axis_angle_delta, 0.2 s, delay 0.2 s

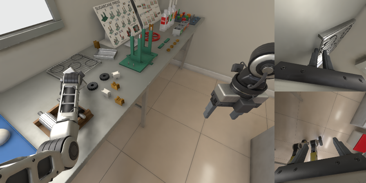R 360 -261 134, 0 0 -100, 0 -100 0, 79. L 647 376 24, 74 37 -56, 29 57 77, 15. Base. Head 3 47. Camera 120 4 490, 68 4 -73, 5 -100 0

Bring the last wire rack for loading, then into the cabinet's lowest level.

right position: 0.0 0.0 0.0
left position: -0.1 -0.2 0.7; rotation: 0.71 -0.71 -0.03 1.1; gripper: 0.0
base: 0.0 0.0 0.0
head: -0.1 0.0
